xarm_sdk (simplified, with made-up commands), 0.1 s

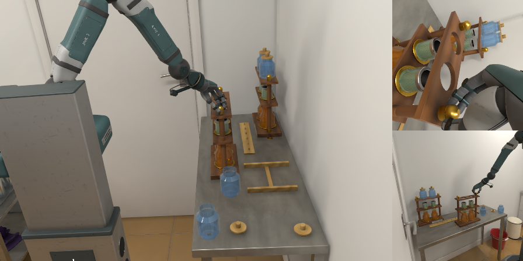R 328 -471 312, -20 -47 -86, 90 -43 2, 17, tips 15 30 124, 23 62 125, 6 61 125. Base. Camera -968 -463 847, 90 6 -43, 3 -100 -9
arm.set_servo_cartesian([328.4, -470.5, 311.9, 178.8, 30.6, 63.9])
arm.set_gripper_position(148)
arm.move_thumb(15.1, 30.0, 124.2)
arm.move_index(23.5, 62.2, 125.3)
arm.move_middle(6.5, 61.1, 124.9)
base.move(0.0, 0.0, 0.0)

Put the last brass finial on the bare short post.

arm.set_servo_cartesian([327.8, -470.8, 309.9, 178.7, 30.5, 64.0])
arm.set_gripper_position(14)
arm.move_thumb(16.0, 43.0, 120.3)
arm.move_index(22.0, 53.5, 122.5)
arm.move_middle(6.3, 55.6, 122.7)
